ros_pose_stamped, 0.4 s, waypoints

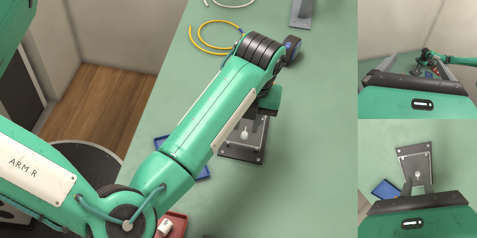R 599 -15 878, 0 0 -100, 99 -10 0, 29. L 514 358 1201, 52 -85 -7, -83 -52 18, 110. Camera 539 -558 1602, -10 60 -80, 99 14 -2
right_pose: {position: {x: 0.5986, y: -0.0150, z: 0.8777}, orientation: {x: 0.743, y: 0.670, z: -0.002, w: 0.001}}
right_gripper: {position: 0.0289}
left_pose: {position: {x: 0.5141, y: 0.3577, z: 1.2014}, orientation: {x: 0.668, y: -0.298, z: 0.563, w: 0.386}}
left_gripper: {position: 0.1100}

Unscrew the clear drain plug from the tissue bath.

right_pose: {position: {x: 0.5983, y: -0.0157, z: 0.8607}, orientation: {x: 0.743, y: 0.669, z: -0.001, w: 0.000}}
left_pose: {position: {x: 0.5141, y: 0.3578, z: 1.2013}, orientation: {x: 0.668, y: -0.299, z: 0.563, w: 0.385}}
